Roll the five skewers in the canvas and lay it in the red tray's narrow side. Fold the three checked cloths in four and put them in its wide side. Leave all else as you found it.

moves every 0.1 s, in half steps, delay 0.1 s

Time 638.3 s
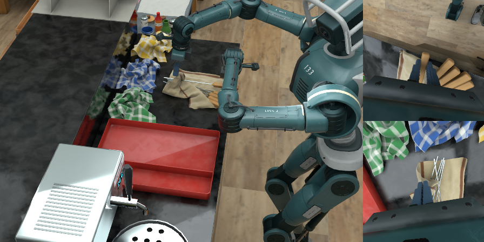C542 R494814666488599502514500599002e562761708 L548831669505592539485540409016e540785573

R501492503 L501498496521502495500
R501492503 L499498497521502495500
R501492503 L501498498521500495500
R502494501 L501498498519500496500
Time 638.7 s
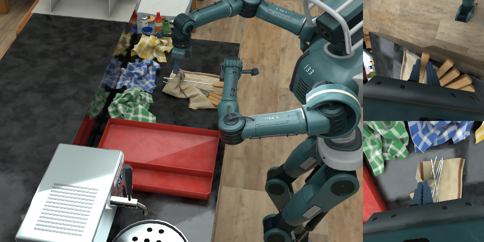C542 R494812666488599502514500599002e562760708 L548830668508584554486554417016e540791564

hold
L500500500504502498500
L502500501
hold
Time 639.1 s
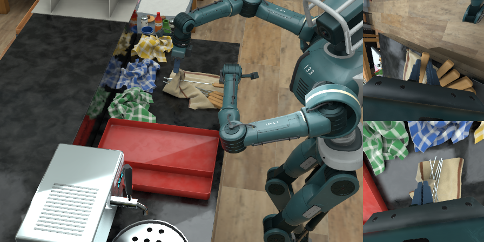C542 R494811666488599502514500599002e563760709 L548830668508579561486561422016e541794560

hold
L500502500498500499500
hold
L502500501
hold
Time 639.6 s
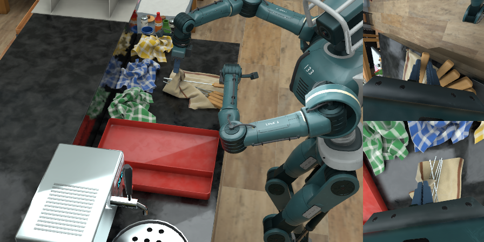C542 R494811667488599502514500599002e563760709 L548830668508579561487561422016e541794560

hold
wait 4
R499502497 L500502500490500500500
R497508493 L499502497479500503500
R494512491 L501500498475502505500
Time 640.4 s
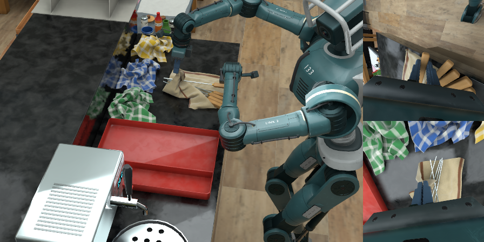C542 R494811666488599502514500599002e563760708 L548830668508582557487557419016e541793561

R492516490 L501500498475502505500
R492518490 L501498498476500503500
R495518489 L501498498476500503500
R495520489 L500498500475500505500
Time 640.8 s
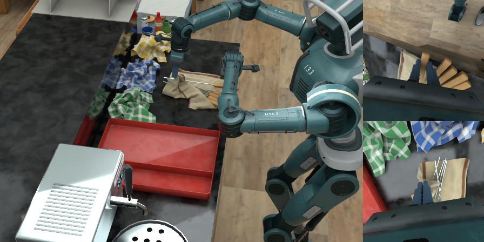C542 R493815664488599502514500599002e561762706 L548830668506591541485541410016e540787570

R494524491 L500496500475500505500
R491528492 L501496498475500505500
R492530490 L501496498477500506500
R494530491 L500496500477500506500
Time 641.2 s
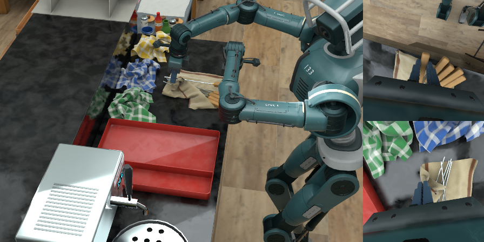C542 R491820661488599502514500599002e560765704 L549829667504597522484523404016e540781580

R493526493 L501496498475500505500e510472546
R495520494 L501496498475500505500
R497514493500500500510 L499496497478500504500
R499506494500500500506 L499498497488500504500
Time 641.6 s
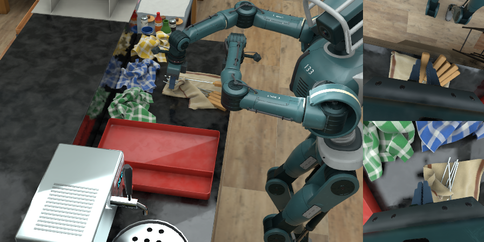C542 R490826660488599502514500599002e559768702 L549828667501600504484504401016e542775589

R498502496500500500509 L500500500496500502500
R498500496 L500500500
R499500497500500500510
hold
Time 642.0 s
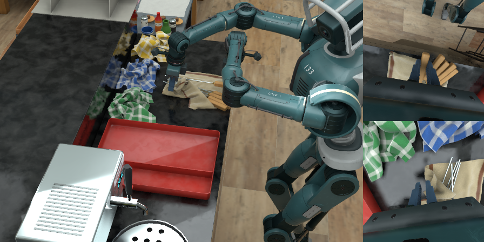C542 R490826659488599502514500599013e558768701 L549828667500600500484500401016e543774592

R501498498
R503490499
R502482501500500500504
R503474502
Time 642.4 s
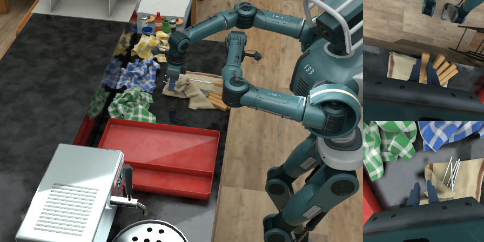C542 R490825659488599502514500599022e558768701 L549828667500600500484500401016e543774592

R506468502e507476504
R506470502
R503474502
R502486501
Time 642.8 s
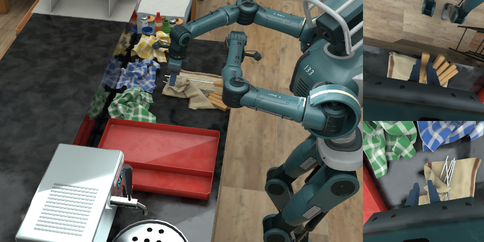C542 R491819659488599502514500599023e559764701 L549828667500600500484500401016e543775592

R500496500500500500503
R500500500
hold
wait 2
R510502507498500499500
